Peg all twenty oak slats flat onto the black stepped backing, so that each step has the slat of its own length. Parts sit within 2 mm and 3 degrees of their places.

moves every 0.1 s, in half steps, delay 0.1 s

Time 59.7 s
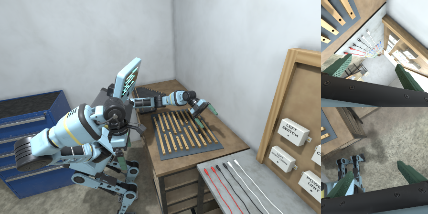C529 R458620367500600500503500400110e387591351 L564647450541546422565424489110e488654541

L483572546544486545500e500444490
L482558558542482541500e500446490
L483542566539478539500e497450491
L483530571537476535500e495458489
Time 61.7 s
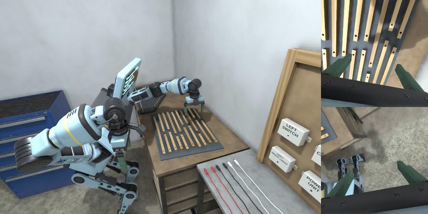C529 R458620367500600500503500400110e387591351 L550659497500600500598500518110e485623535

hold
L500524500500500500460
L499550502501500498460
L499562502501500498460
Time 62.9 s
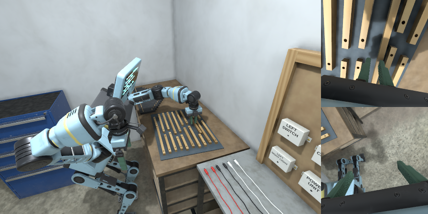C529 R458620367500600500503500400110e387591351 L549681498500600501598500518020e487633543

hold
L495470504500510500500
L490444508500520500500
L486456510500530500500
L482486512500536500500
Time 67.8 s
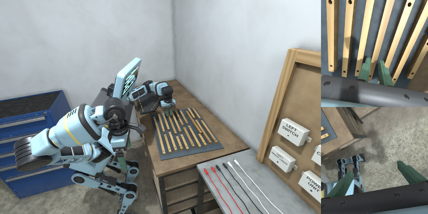C529 R458620367500600500503500400110e387591351 L505680527500600501402501482020e465640591

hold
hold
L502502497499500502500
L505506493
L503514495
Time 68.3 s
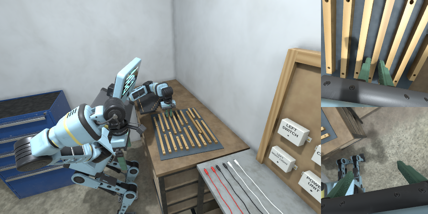C529 R458620367500600500503500400110e387591351 L505681527500600500402500482020e465641591

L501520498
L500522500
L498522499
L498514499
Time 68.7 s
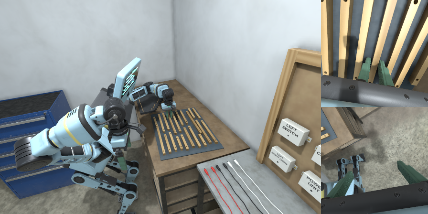C529 R458620367500600500503500400110e387591351 L506685527500600500402500482020e466643591

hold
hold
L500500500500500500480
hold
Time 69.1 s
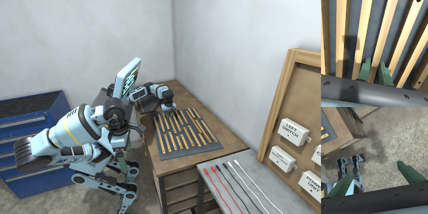C529 R458620367500600500503500400110e387591351 L506687526500600500402500482020e465643591

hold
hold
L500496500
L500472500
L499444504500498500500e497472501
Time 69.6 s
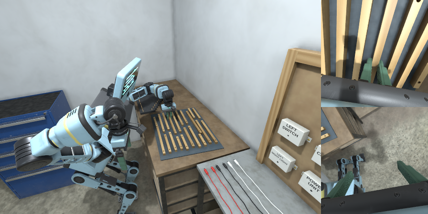C529 R458620367500600500503500400110e387591351 L505686527500600500402500482014e465643591

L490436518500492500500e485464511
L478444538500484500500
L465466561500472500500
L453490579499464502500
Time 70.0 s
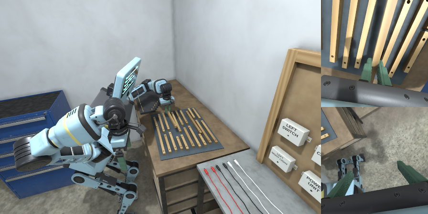C529 R458620367500600500503500400110e387591350 L502674532500600500403500474014e462637593

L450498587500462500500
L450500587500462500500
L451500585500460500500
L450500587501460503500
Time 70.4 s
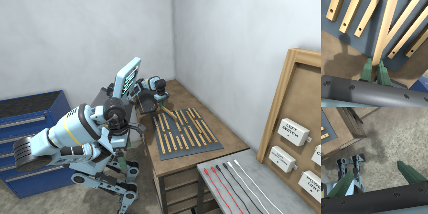C529 R458620367500600500503500400110e387591350 L491673551500600499415500447014e446639606

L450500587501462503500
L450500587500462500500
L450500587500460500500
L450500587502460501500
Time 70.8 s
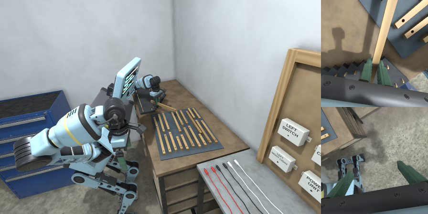C529 R458620367500600500503500400110e387591350 L480673569500600499434500425014e426642614

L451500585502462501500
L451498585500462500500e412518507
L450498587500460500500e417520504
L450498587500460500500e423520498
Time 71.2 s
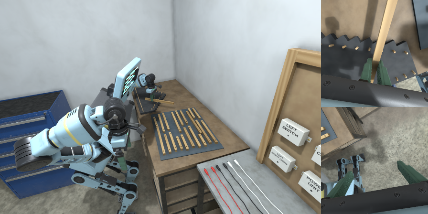C529 R458620367500600500503500400110e387591350 L469673588500600499459499409014e406645617

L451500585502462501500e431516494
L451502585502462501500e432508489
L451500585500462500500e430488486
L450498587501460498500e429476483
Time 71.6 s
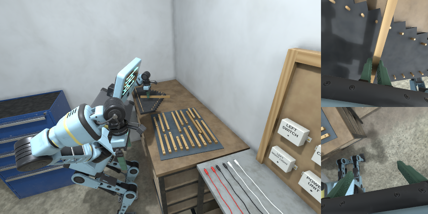C529 R458620367500600500503500400110e387591351 L458673607499600499488499401014e390649615

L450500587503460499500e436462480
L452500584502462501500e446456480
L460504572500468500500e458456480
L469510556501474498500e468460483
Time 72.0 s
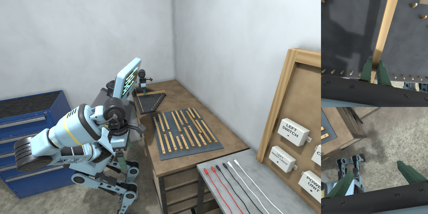C529 R458620367500600500503500400110e387591351 L447673625499600500517500401014e376641611

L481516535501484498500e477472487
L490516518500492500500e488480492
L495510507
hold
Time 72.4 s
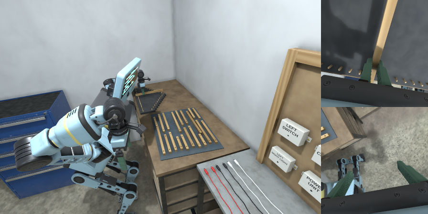C529 R458620367500600500503500400110e387591351 L443677632499600500527500404014e372635608

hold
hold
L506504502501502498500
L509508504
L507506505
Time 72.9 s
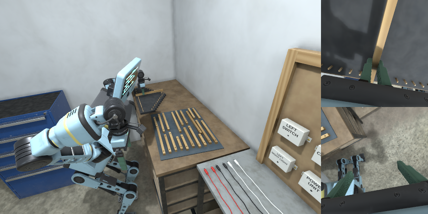C529 R458620367500600500503500400110e387591351 L444677632500600500526500403014e372635609

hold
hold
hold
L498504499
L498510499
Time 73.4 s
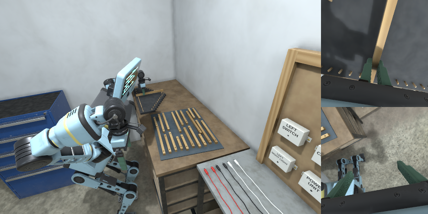C529 R458620367500600500503500400110e387591351 L444678633500600500526500403014e372635609

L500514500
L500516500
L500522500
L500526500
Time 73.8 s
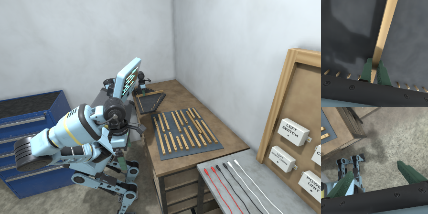C529 R458620367500600500503500400110e387591351 L444681633502600501526500403014e371635608

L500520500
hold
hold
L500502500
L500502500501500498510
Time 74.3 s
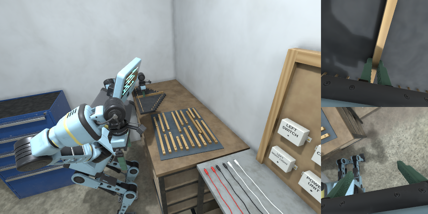C529 R458620367500600500503500400110e387591351 L444684633499600500526500404014e372635608

L500502500501500498507
hold
hold
L500496500
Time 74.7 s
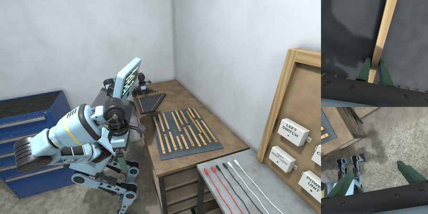C529 R458620367500600500503500400110e387591351 L444684633500600500526501404021e371635608

L500472500
L502446497500502500500
L506448477500508500500
L511466452500514500500e508502503
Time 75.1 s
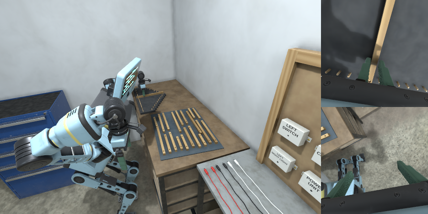C529 R458620367500600500503500400110e387591351 L444678632500600501526501403021e372634608

L522484423500522500500e511508505
L531494402500530500500e518512510
L537500394500534500500
L541500395499534502500
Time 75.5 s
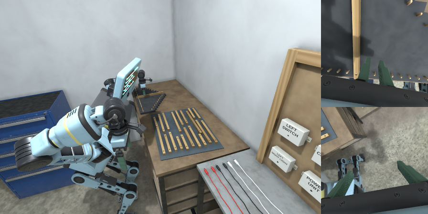C529 R458620367500600500503500400110e387591351 L449673617500600501510501401021e374635610

L549502398499532502500
L557502401500532500500
L563500405498534499500
L566500407497534501500
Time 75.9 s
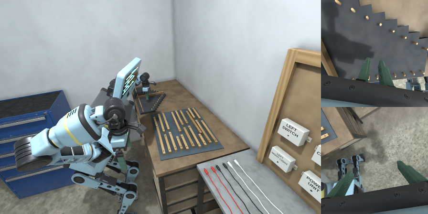C529 R458620367500600500503500400110e387591351 L460673595500600501485501401021e388638614

L565500406499534502500
L561502404500534500500
L555500402500532500500e631540483
L550500399498532499500e626522468
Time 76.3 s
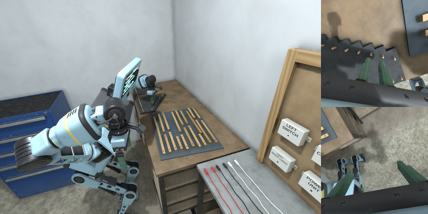C529 R458620367500600500503500400110e387591351 L475674572500600501458500409021e423650615

L541500395500532500500e612502465
L533500392500534500500e601484460
L523500389498534499500e591468453
L515500387498534499500e584458449
